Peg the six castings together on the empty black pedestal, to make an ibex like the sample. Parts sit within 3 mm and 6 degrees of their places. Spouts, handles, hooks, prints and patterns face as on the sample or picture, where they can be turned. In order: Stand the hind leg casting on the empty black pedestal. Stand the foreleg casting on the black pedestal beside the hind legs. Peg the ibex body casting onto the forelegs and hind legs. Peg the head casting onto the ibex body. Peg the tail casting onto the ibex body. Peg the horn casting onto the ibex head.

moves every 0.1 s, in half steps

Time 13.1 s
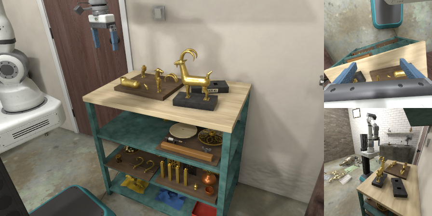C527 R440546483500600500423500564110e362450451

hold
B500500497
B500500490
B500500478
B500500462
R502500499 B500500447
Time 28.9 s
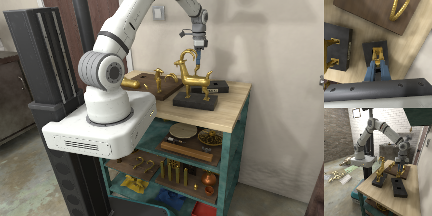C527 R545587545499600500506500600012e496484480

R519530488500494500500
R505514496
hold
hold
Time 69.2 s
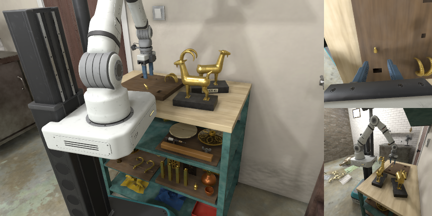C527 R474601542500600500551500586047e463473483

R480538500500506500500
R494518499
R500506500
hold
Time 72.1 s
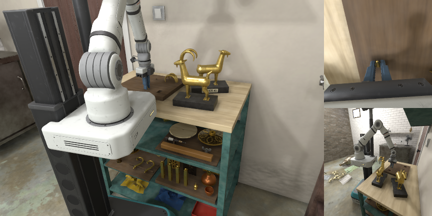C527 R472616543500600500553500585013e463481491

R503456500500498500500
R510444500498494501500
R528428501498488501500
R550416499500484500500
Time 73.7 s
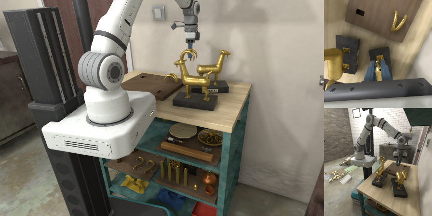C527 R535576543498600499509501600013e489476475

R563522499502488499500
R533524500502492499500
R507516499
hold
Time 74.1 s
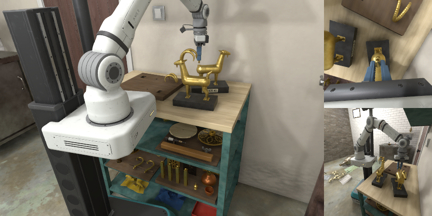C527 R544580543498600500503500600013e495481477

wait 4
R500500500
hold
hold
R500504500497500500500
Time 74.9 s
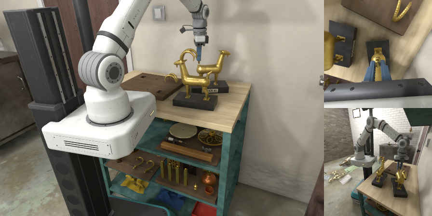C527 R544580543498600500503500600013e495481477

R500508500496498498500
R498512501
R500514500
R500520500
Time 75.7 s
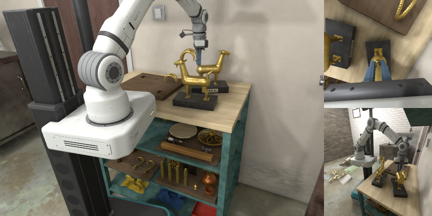C527 R544586543500600498502502600013e496483479

hold
R500514500
R499506498
R499504498
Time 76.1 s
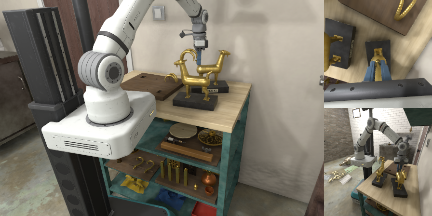C527 R544586543499600498502502600013e496483479

hold
hold
R498504501498500501514
hold
hold
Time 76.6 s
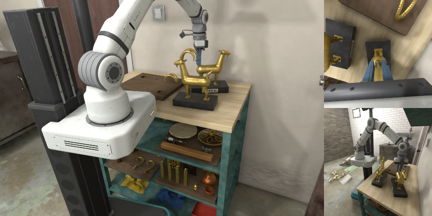C527 R544586543499600498502502600022e496484479

hold
hold
hold
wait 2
R499488498
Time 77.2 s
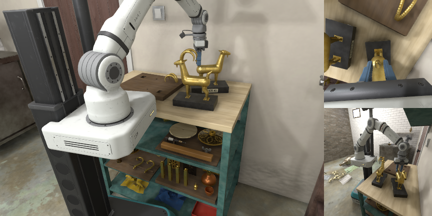C527 R544586543499600498502502600027e496484479

R500472500
R498450501498494494500
R494438505494486489500
R475446517489478486500
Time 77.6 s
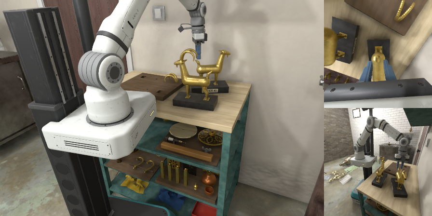C527 R543576544504600495497505600027e493480478

R459464529485472481500
R450486537482470481500
R447498539481470479500
R446512538481470482500
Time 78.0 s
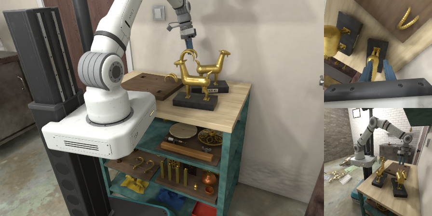C527 R533573551519597486478518596027e484480482

R447518539481470482500
R447522536479470483500
R449524535476470483500
R449526535475472484500
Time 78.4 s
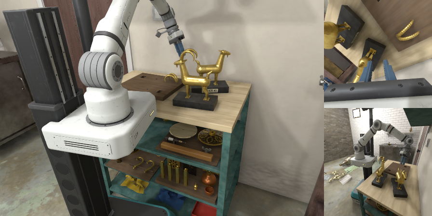C527 R523578558535591477462536585027e476484491

R452530536475472484500
R453532534473472485500
R452534533473474485500
R452536533472474487500
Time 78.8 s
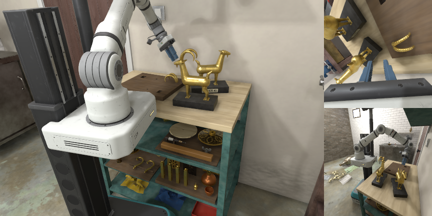C527 R513584565549582469453555569027e469494500

R455540530470474488500
R459542529470476488500
R461546528470478488500
R466548524470480491500
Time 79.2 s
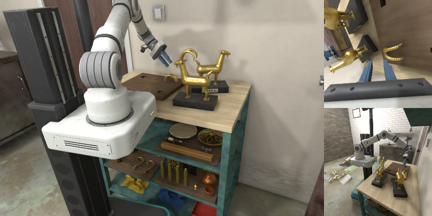C527 R504593571561569462448571547027e461507510

R474548518471480492500
R486540511478486492500
R494528505485490494500
hold
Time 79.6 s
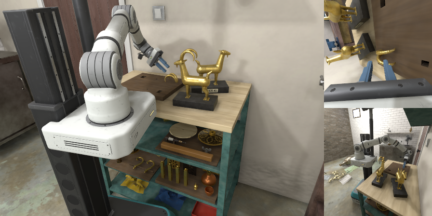C527 R501600573568561459448580532027e457520515

R500504500
hold
hold
hold
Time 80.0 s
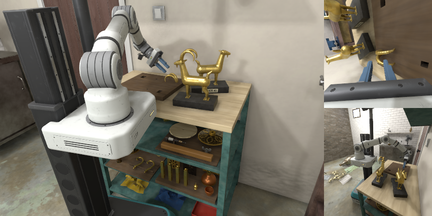C527 R501600573568561459448579532027e457521516

R508504494
R515512490
R526524482
R534530478
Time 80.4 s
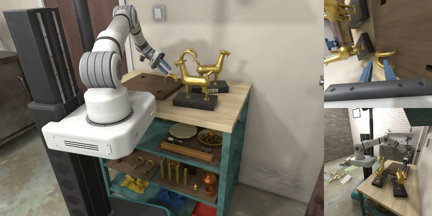C527 R505603570568561459448580532027e458521515

R537532476
R535530477
R526524482
R519516488
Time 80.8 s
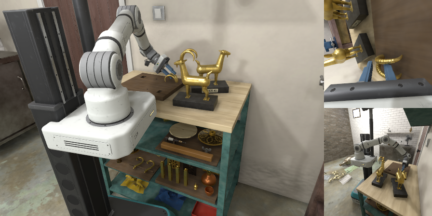C527 R511609567568561459448580532027e462521515

R509508493
R503504498
hold
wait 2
R500498500500500500473
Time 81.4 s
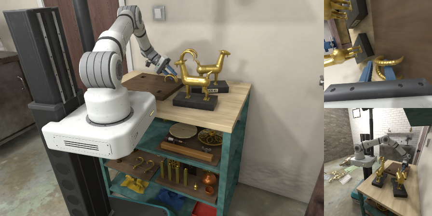C527 R512610566568561459448579532027e463521515

hold
hold
hold
hold
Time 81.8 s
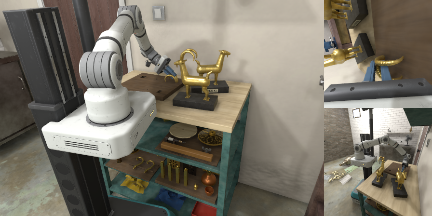C527 R512610566568561459448580532013e463521515

hold
hold
hold
R498490501
R498478501
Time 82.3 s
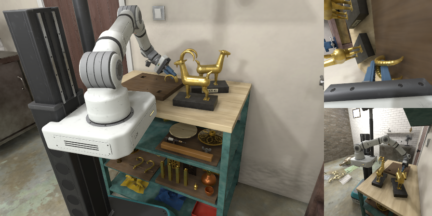C527 R512609566568560459449580532012e463521515

R498462501
R502450499501496502500
R510432497501492502500
R522416493501488504500
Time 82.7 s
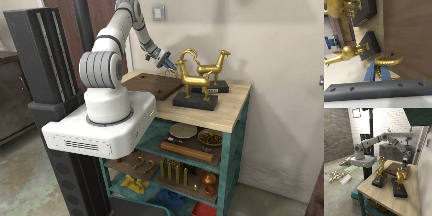C527 R514598566569561461447579530012e463513512

R539406488501484504500
R551404480502482503500
R561408475501482502500
R567412472501482502500
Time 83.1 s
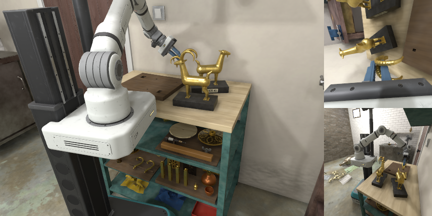C527 R524579562572564471441577524012e466496503

R575420469500482500500
R579424468500482500500
R582430466500482500500
R586434463500482500500
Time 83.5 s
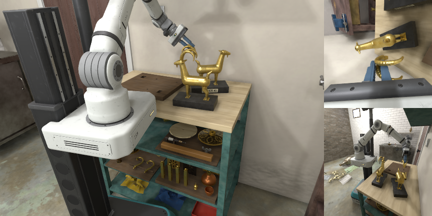C527 R540565556574564480438577516012e472484491

R587438462500482500500
R590442462500482500500
R593450460500482497500
R595458459500482497500
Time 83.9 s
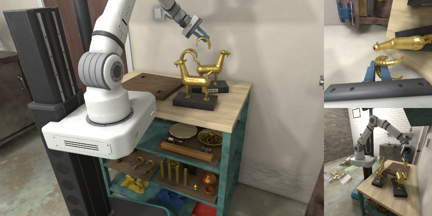C527 R559554548577563490437577508012e478476481

R589474461500484497500
R576488468500486497500
R551506478500490497500
R525514490499494498500
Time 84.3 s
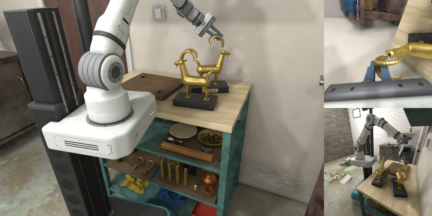C527 R573553542578563497438578503012e484473474

R506512498500496500500
hold
hold
hold
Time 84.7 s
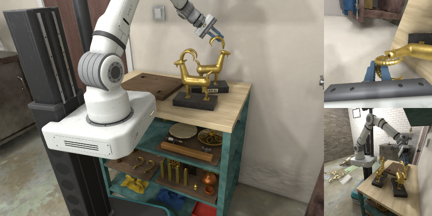C527 R573554542578563498437578502012e485473474

R500500500
R502502499
R502504499500502497500
R502506499
R499510498
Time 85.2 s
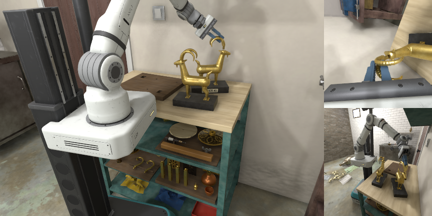C527 R573555542579562497438579503012e485474475

R500512497
R500516497
R500522500500500503500
R500530500
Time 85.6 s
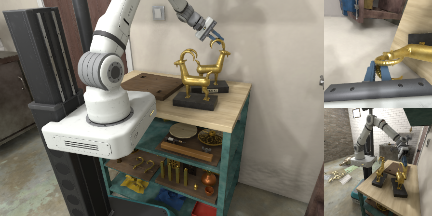C527 R573558542579561497439579503012e485475476

R503536500499500506500
R503534500
R503526500501500504500
hold
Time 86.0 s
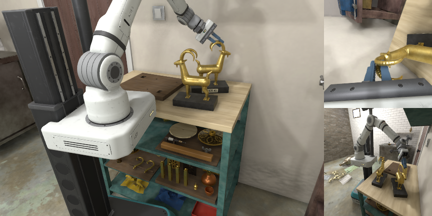C527 R574560542579561497439579503012e486476477

R500520500
R497510500500500503500
R496504498
R499502498
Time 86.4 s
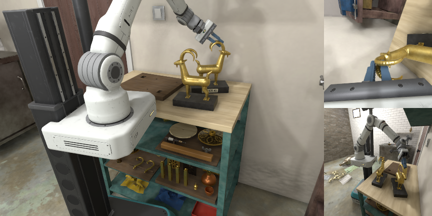C527 R573560542579561497439579503012e486476477

hold
hold
R499502498500500500500
hold
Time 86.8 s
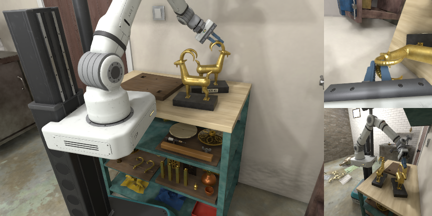C527 R573560542579562497438579503012e486476476

hold
R500504500500502500515
hold
hold
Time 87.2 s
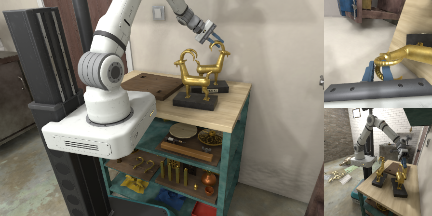C527 R573561542579561497439579503023e486476477

hold
hold
hold
R492492499498500501540
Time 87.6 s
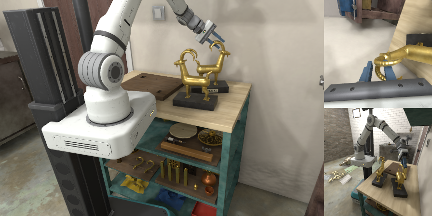C527 R573561542579562497439579503027e486476477

R482484499498500501540
R468474502500498500540
R457466503500498500540
R450462504500500500540
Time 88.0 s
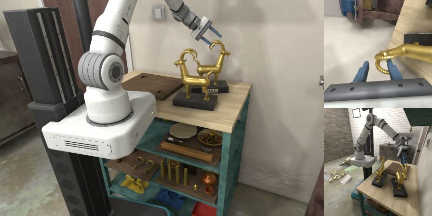C527 R566555542579562497438579502050e482473475

R446458502500502500534
R436456497
R425452488
R415460470
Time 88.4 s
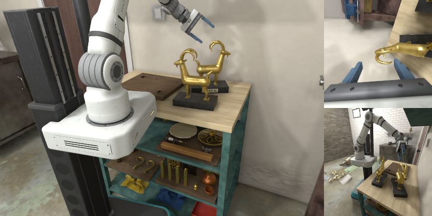C527 R553546540579562497438579503080e474467470

R413474454
R415486440
R417492436
R426496438
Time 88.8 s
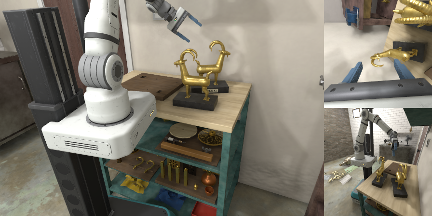C527 R536544529579562497439579503080e465459458

R437500445
R455500459
R470500475
R487500487
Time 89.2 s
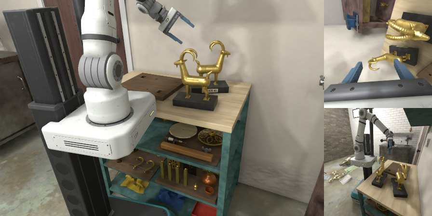C527 R528544521579562497438579503080e460455450

R496502495
hold
hold
hold
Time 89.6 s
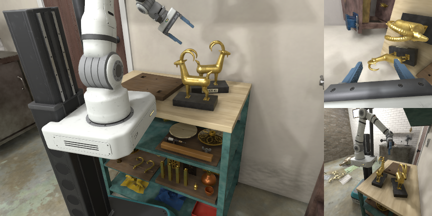C527 R528544521579562497438579503080e460455450

hold
hold
hold
hold
